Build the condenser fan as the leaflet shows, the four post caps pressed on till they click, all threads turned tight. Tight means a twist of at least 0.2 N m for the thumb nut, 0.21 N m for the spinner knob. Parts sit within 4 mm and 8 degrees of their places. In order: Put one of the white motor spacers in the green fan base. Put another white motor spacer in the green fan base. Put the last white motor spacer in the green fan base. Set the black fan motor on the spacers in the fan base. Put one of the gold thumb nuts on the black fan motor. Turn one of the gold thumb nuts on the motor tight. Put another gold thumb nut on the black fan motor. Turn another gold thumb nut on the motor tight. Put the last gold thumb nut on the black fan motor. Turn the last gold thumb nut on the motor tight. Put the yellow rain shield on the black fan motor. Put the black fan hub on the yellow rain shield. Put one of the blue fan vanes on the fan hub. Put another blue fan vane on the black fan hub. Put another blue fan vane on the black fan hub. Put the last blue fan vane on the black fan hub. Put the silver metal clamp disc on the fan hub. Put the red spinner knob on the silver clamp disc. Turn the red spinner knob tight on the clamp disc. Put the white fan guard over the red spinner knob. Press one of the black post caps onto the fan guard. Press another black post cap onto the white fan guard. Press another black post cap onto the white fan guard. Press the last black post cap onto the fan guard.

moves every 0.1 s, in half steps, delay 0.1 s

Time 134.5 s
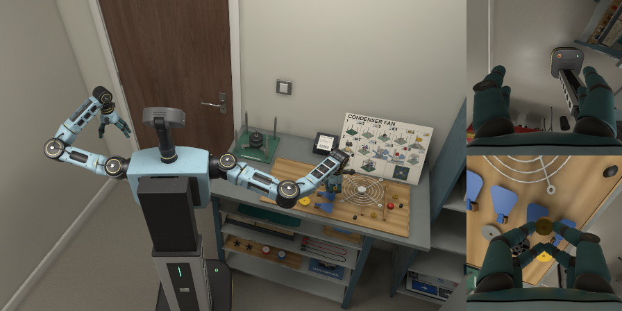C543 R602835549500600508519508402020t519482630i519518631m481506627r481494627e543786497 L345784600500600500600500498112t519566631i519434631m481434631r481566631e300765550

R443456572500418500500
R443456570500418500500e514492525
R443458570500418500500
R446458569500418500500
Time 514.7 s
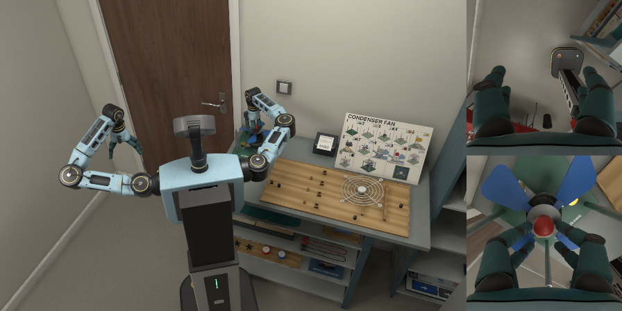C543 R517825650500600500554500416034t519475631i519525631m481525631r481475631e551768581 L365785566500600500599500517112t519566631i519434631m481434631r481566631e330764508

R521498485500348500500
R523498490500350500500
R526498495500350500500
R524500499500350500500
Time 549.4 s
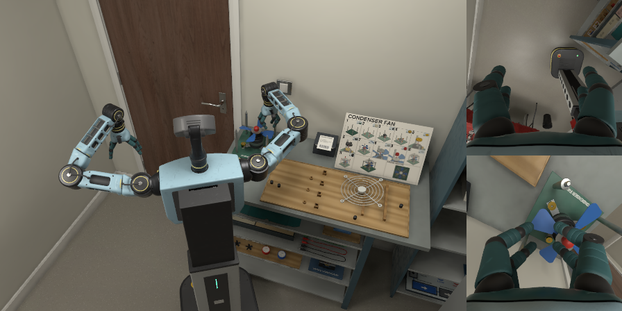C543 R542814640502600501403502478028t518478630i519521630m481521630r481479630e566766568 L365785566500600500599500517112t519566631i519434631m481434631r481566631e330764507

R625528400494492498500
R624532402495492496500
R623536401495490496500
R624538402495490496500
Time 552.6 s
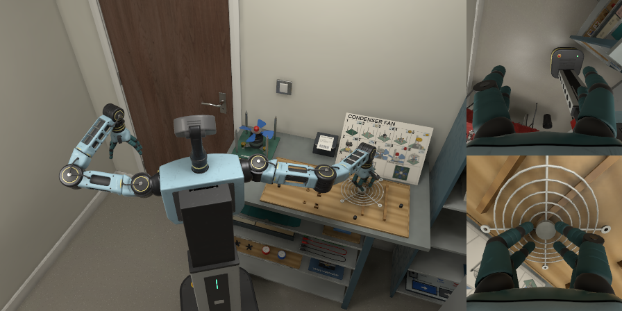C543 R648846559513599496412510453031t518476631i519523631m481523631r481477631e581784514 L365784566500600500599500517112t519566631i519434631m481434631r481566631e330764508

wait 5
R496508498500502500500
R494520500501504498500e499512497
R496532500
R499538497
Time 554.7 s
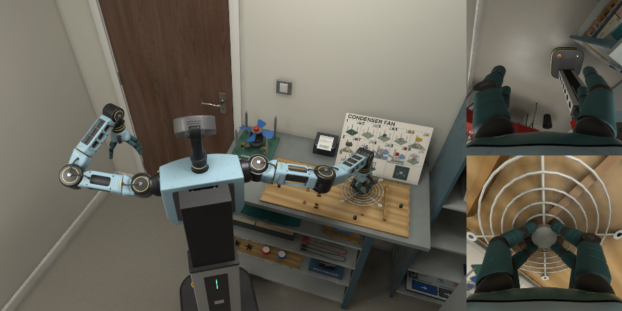C543 R648854560514599496411510455019t518482630i519517630m481517630r481482630e581786515 L365784566500600500599500517112t519566631i519434631m481434631r481566631e330764508

R499476497
R498466499
R498456499
R498450499
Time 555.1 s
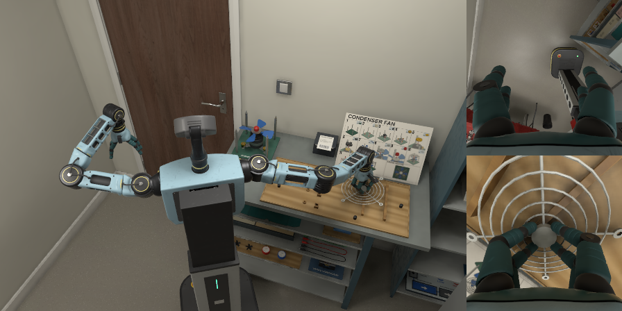C543 R648850559514599496411510455020t519482630i519517630m481517630r481482630e581785514 L366784566500600500599500517112t519566631i519434631m481434631r481566631e330764508

R498452499t500504499i500492497m500492497r500509497
R499462497t500505499i500491497m500491497r500510497
R499476497m500490497r500511497
hold
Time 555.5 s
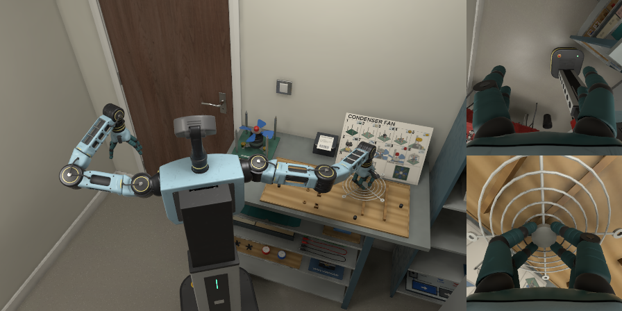C543 R648843560514599496411511455019t519482630i519517630m481517630r481482630e582783513 L365784566500600500599500517112t519566631i519434631m481434631r481566631e330764508

R496494498
Rr500511496
hold
hold
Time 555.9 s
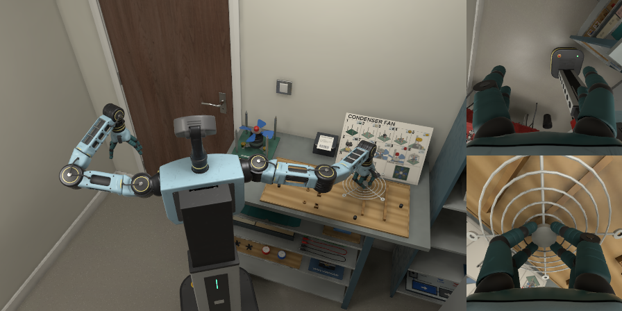C543 R648843560514599496411510455019t519482630i519517630m481517630r481482630e582783513 L365784566500600500599500517112t519566631i519434631m481434631r481566631e330764508

hold
R487480505e500504496
R474464517e497502490
R443448539e500502489
R416442558499502502500
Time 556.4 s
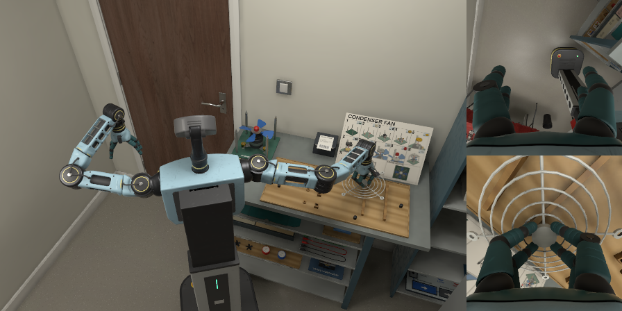C543 R645839561514599496411511455019t519482630i519517630m481517630r481482630e581783511 L366784566500600500599500517112t519566631i519434631m481434631r481566631e330764508

R391440576500502504500
R379442585
R372446590
R372450592502500505500e505498535
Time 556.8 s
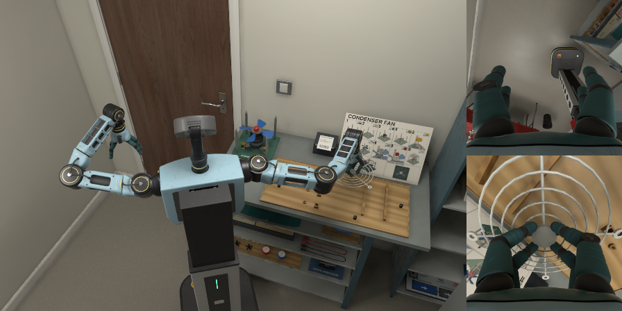C543 R629830574513599496411510456019t519482630i519517630m481517630r481482630e581782512 L365784566500600500599500517112t519566631i519434631m481434631r481566631e330764508

R370454592502502505500
R370456592501502507500
R370456592501502507500
R370456592
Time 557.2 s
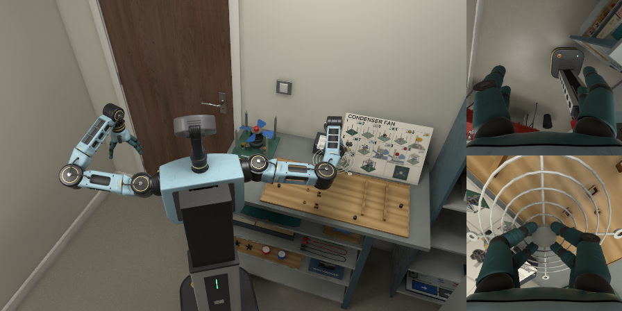C543 R608823589511599497410509457019t519482630i519517630m481517630r481482630e582780520 L365784566500600500599500517112t519566631i519434631m481434631r481566631e330764508

R370456592502502505500
R368456591502502505500
R368456591503502508500
R368456591
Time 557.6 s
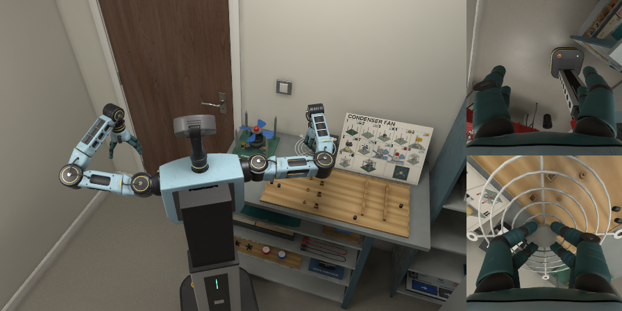C543 R587816605509600497410507458019t519482630i519517630m481517630r481482630e582776533 L365785566500600500599500517112t519566631i519434631m481434631r481566631e330764508

R370456592504500506500
R369456593502500505500
R369458593502502505500
R367460593502502505500
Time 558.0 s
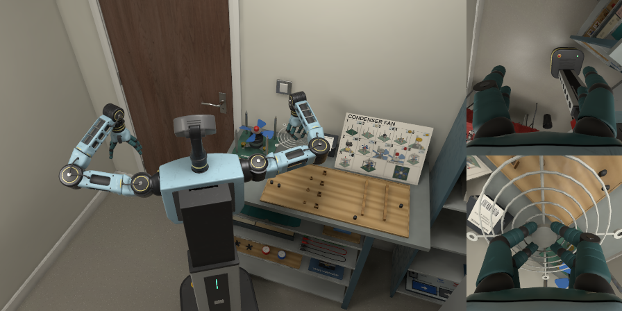C543 R566809620506600498409505458019t519482630i519517630m481517630r481482630e577770551 L365784566500600500599500517112t519566631i519434631m481434631r481566631e330764508

R367462593504502506500e435462607
R365466592e424462603
R365472594e409462601
R367482593503500503500
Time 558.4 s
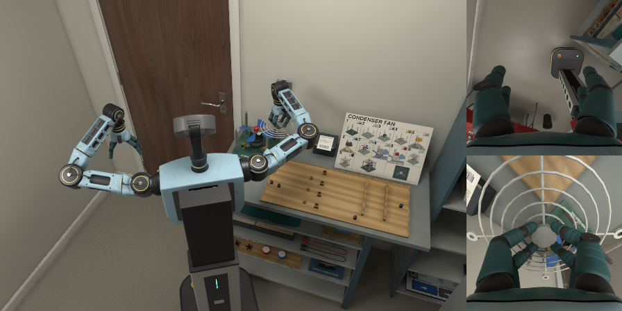C543 R544803636504600499409503459019t519482630i519517630m481517630r481482630e565764568 L365785566500600500599500517112t519566631i519434631m481434631r481566631e330764508

R376500588503502503500
R391522576505502504500
R420542554
R452550532
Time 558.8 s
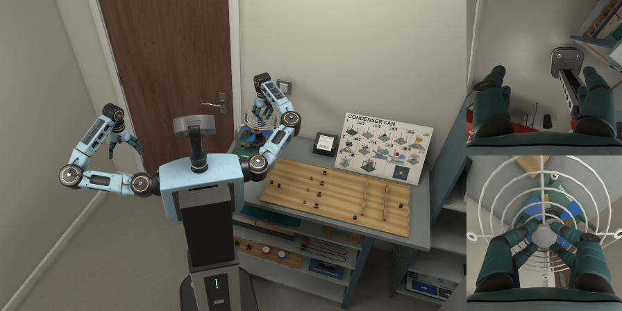C543 R524804650502600499408502460019t519482630i519517630m481517630r481482630e550763581 L365785566500600500599500517112t519566631i519434631m481434631r481566631e330764508

R479538513
hold
R498508499
hold
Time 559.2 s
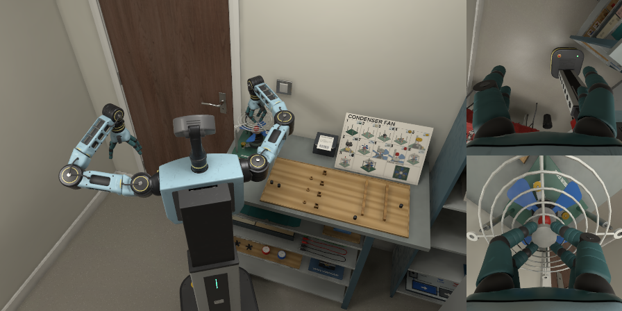C543 R520810653502600500408502460019t519482630i519517630m481517630r481482630e548764582 L365785566500600500599500517112t519566631i519434631m481434631r481566631e330764508

hold
hold
hold
hold
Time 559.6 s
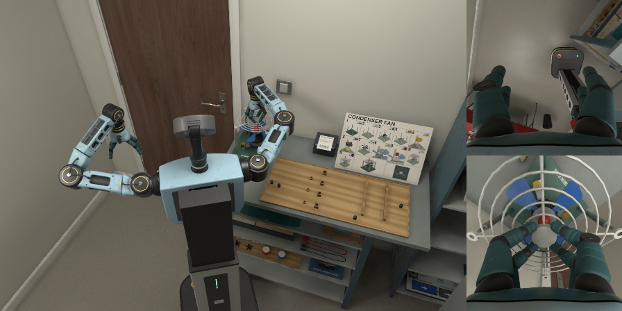C543 R520810653501600501408502460019t519482630i519517630m481517630r481482630e548764582 L365785566500600500599500517112t519566631i519434631m481434631r481566631e330764508

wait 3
R502502496
R502508494
R504512495
R503512497
R502512496
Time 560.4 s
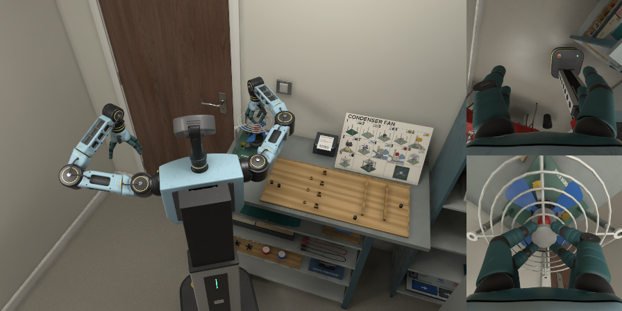C543 R520812653501600501408502460019t519482630i519517630m481517630r481482630e549765582 L365785566500600500599500517112t519566631i519434631m481434631r481566631e330764508

R502512496
R502512496
R501510498
R501506498
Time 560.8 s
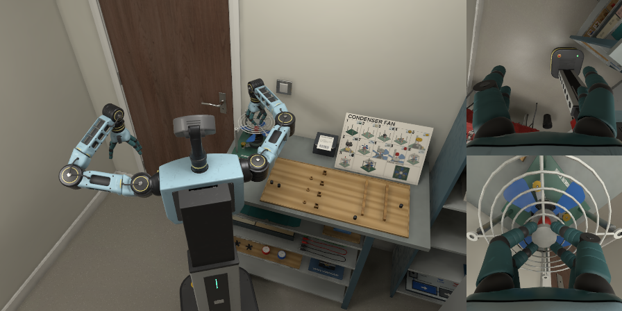C543 R520814653501600501408502460019t519482630i519517630m481517630r481482630e549766582 L365785566500600500599500517112t519566631i519434631m481434631r481566631e330764508

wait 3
R500498496
Ri501492497m501490496r501511496
R499502497i501492497m501490496r501511496
R501506498i501492497m501490496r501511496
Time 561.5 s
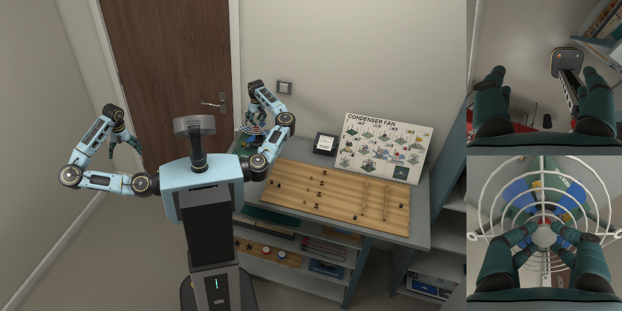C543 R520815653501600501408502460019t519482630i519517630m481517630r481482630e549766582 L365785566500600500599500517112t519566631i519434631m481434631r481566631e330764508

R501510498i501492497m501491497r501511496
R502512496i501492497m501491497r501511496
R502510496t500502499i501496499m501495499r501506498
Rt500499500i500500501m500499500r500499500
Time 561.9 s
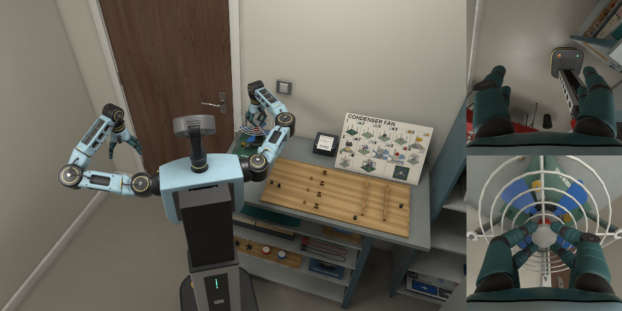C543 R520817653501600501408502460019t519482630i519517630m481517630r481482630e549767582 L365785566500600500599500517112t519566631i519434631m481434631r481566631e330764508

Rt500498500i500502500m500502500r500498500
Rt500497500i500503500m500503500r500497500
Rt500498500
Ri500502500r500499500
R501498498
R499494497i500502500
R499488497
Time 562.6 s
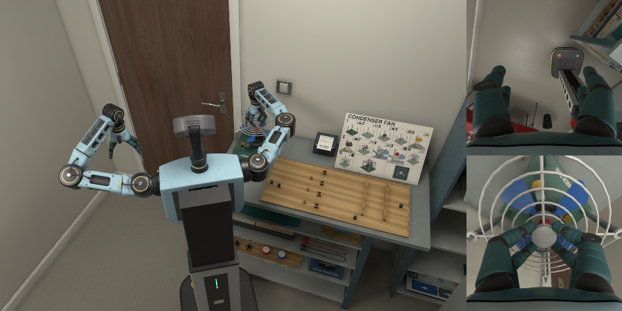C543 R520817653501600501408502460023t519480630i519519630m481519630r481480630e549767582 L365785566500600500599500517112t519566631i519434631m481434631r481566631e330764508

R499482497i500502500r500499500
R501482498i500501500
Rm500501500r500499500
Rt500499501i500501501m500502501
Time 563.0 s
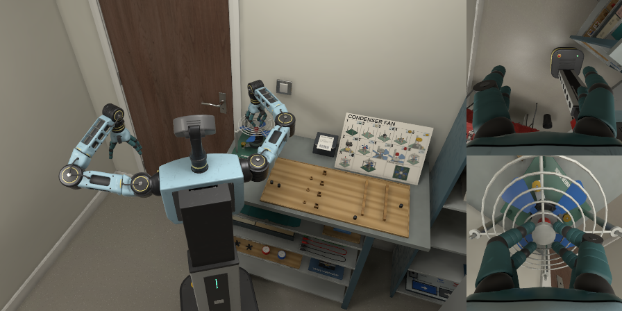C543 R520815653501600501408502460026t519479630i519521630m481520630r481479630e549766582 L365785566500600500599500517112t519566631i519434631m481434631r481566631e330764508

Rt500498501r500498501
Ri500502501m500502501
hold
Rm500501500
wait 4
R502500496
R502500494
hold
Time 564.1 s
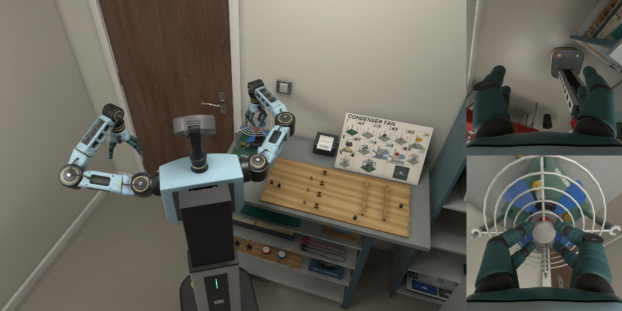C543 R520815653501600501408502460029t519477631i519523631m481523631r481477631e549766582 L365785566500600500599500517112t519566631i519434631m481434631r481566631e330764508

hold
hold
R510484491
R525470480
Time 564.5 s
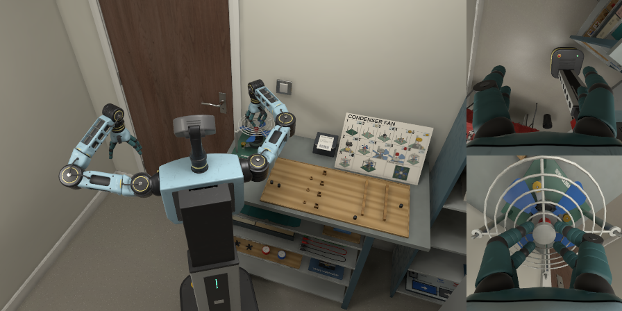C543 R521815653501600501408502460029t519477631i519523631m481523631r481477631e550766582 L365785566500600500599500517112t519566631i519434631m481434631r481566631e330764508

R553464459499504502500
R580470437499508502500i500499500m500499500r500502500
R599482417499514502500t500504499i500494498m500494498r500507498
R610494400499518502500t499500500i500499500m500499500r500501500
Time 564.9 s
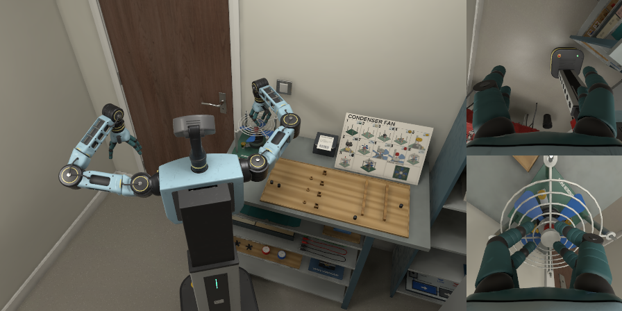C543 R529810646501600501407501463029t519477631i519522631m481523631r481478631e560766574 L365785566500600500599500517112t519566631i519434631m481434631r481566631e330764508

R606504388499522502500t500504499i500495499m500495499r500505498
R596510377497524501500t500500501i500501501m500501501r500498501
R575518364497526501500
R556522359497528501500r500498501
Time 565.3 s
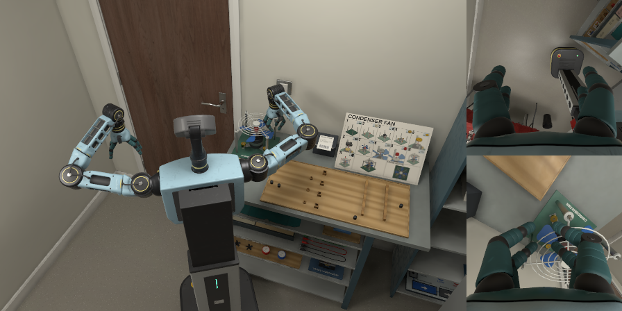C543 R546810628500600502403501474023t519480631i519519630m481519631r481481631e575770555 L365784566500600500599500517112t519566631i519434631m481434631r481566631e330764508

R532530353497530501500
R513540352496530500500
R495554353496528500500e522540373
R482566359497526501500e509542376
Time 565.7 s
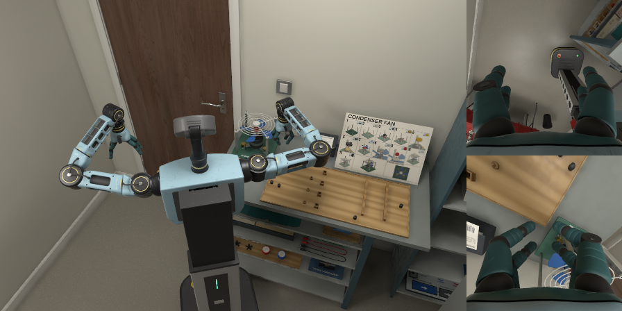C543 R552816605500600502400501490025t519479631i519520631m481520631r481479631e582776532 L365784566500600500599500517112t519566631i519434631m481434631r481566631e330764508

R476580374497524501500
R473592392497524503500
R476606415497522503500
R481614436497518503500
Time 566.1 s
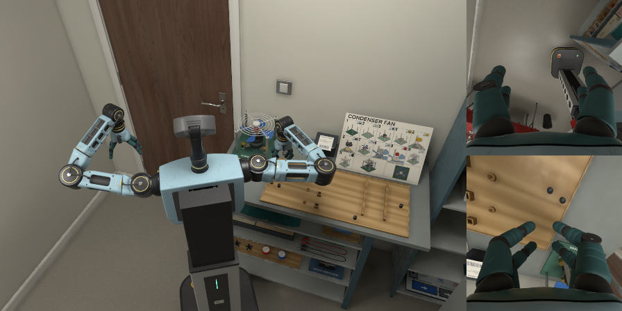C543 R548829585501600501400501505025t519479631i519520631m481520631r481479631e582781515 L365784566500600500599500517112t519566631i519434631m481434631r481566631e330764508

R489604459499514502500e494504467
R495584476499510502500
R498552488
hold
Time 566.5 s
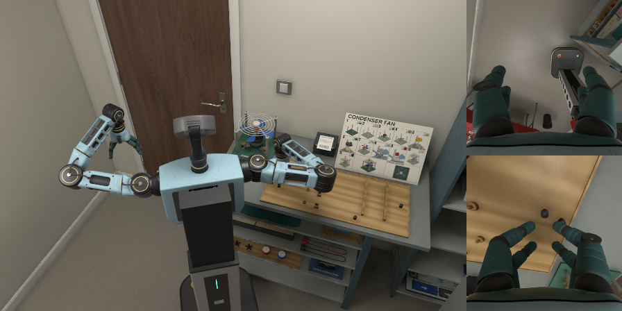C543 R546846579500600500401500513025t519479631i519520631m481520631r481479631e581781511 L365785566500600500599500517112t519566631i519434631m481434631r481566631e330764508

hold
hold
hold
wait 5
R500512500
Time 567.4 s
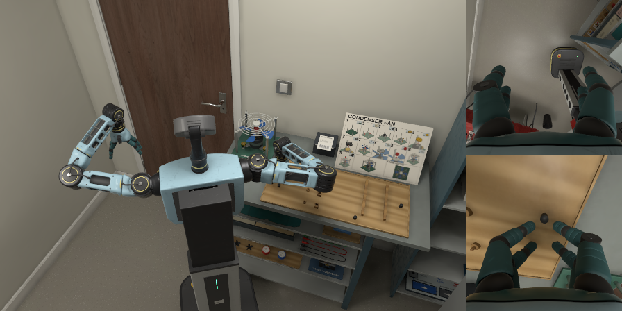C543 R546848578500600500401500513025t519479631i519520631m481520631r481479631e581781511 L365785566500600500599500517112t519566631i519434631m481434631r481566631e330764508

R500526500501502498500
R498538499
R498540499
R498534499
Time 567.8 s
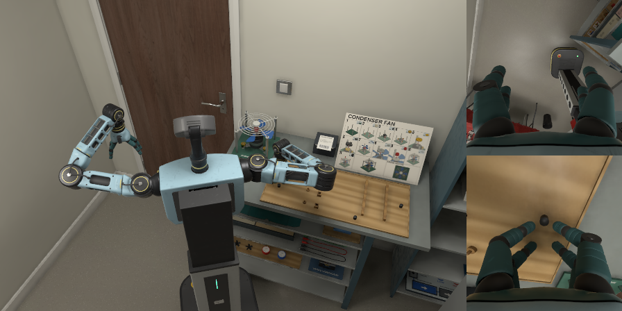C543 R546853579500600500401500514025t519479631i519520631m481520631r481479631e582780513 L365785566500600500599500517112t519566631i519434631m481434631r481566631e330764508

R501526498
hold
hold
hold
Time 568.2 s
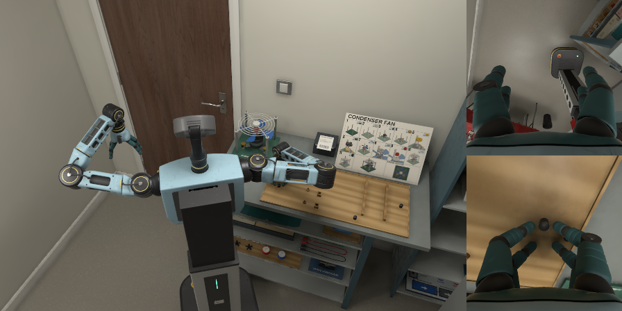C543 R546856579500600500401500514025t519479631i519520631m481520631r481479631e582780515 L365785566500600500599500517112t519566631i519434631m481434631r481566631e330764508

Rt500506500i500495500m500495500r500505500
hold
Rt500506500i500495500m500495500r500505500
Rt500506500i500495500m500495500r500505500
R499500497t500506500i500495500m500495500r500505500
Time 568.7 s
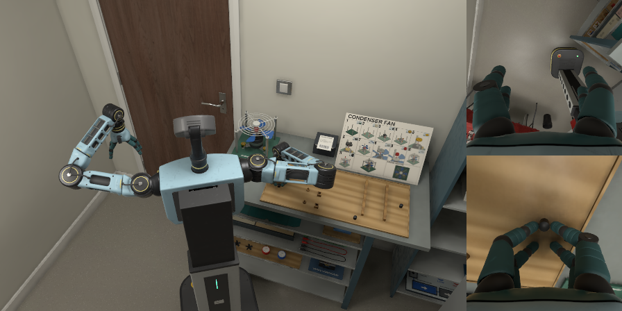C543 R546856579500600500401500514015t519485632i519516631m481516631r481484631e582780514 L365785566500600500599500517112t519566631i519434631m481434631r481566631e330764508

Rt500501500i500499500m500495500r500505500
Rt500503499i500496499m500498499r500502499
Rt500506497i500491496m500494497r500506497
Rt500510495i500486494m500490495r500510495
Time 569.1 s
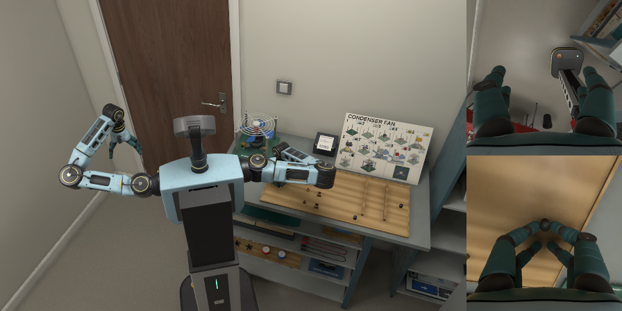C543 R546856579500600500401500514013t519487632i519516632m481511631r481489631e582780515 L365785566500600500599500517112t519566631i519434631m481434631r481566631e330764508

Rt500510496i500485494m500490495r500510495
R501498498m500493497r500507497
R501494498
R501488498
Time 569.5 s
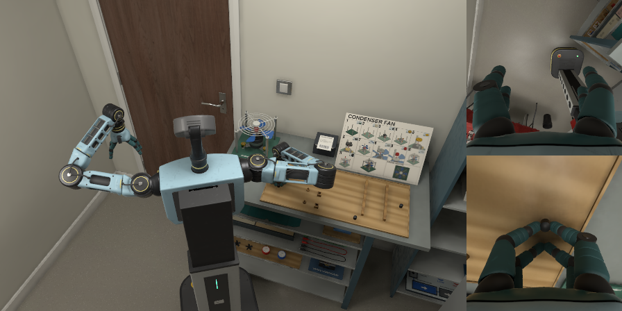C543 R546856579500600500401500514010t519488631i519515631m481506628r481494628e582780514 L365785566500600500599500517112t519566631i519434631m481434631r481566631e330764508

R501478498
R499468497
R499458497
R501454498e498510484
